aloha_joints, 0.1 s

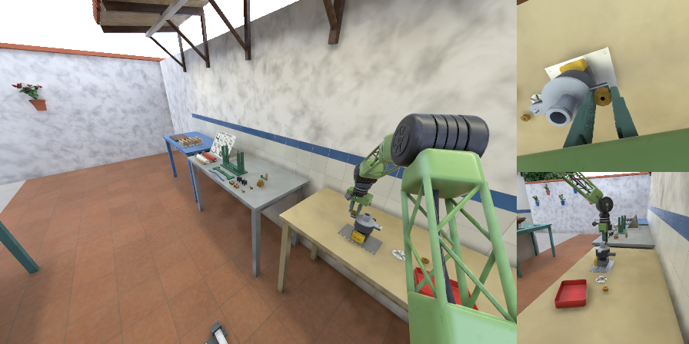R joints -16 44 86 0 50 34, 924 242 130, 0 0 -100, 31 95 0, 25. Torso joints 587. Base. Camera 16 247 740, 74 51 -43, 57 -82 0
[-0.274, 0.771, 1.494, -0.003, 0.879, 0.590, 0.24, 0.587, 0.000, 0.000, 0.000]

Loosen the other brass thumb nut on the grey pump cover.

[-0.274, 0.768, 1.497, -0.004, 0.877, 0.232, 0.21, 0.587, 0.000, 0.000, 0.000]
